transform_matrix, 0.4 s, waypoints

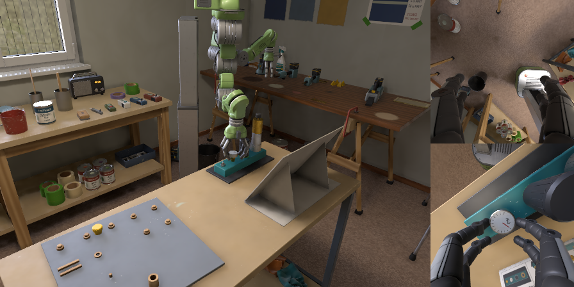R 103 -505 92, 0 0 -100, 98 18 0, 41, tips 19 -27 147, 18 30 147, -18 29 147, -18 -29 146. L 416 457 233, 0 0 -100, 0 -100 0, 126, tips 18 74 147, 18 -74 147, -18 -74 147, -18 74 147. Base. Camera -43 -1734 751, 4 90 -44, 100 -4 2
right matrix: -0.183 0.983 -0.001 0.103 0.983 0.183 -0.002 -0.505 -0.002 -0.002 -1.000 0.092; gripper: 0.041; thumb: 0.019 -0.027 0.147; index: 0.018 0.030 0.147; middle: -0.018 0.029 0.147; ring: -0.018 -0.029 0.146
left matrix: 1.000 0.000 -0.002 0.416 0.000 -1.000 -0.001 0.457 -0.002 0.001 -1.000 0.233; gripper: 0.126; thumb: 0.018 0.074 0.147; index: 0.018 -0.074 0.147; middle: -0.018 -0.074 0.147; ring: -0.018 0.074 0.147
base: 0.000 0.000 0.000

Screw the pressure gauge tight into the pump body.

right gripper: 0.023; thumb: 0.019 -0.012 0.142; index: 0.018 0.007 0.140; middle: -0.018 0.007 0.140; ring: -0.018 -0.007 0.140
left matrix: 1.000 0.000 -0.002 0.416 0.000 -1.000 0.000 0.457 -0.002 0.000 -1.000 0.233
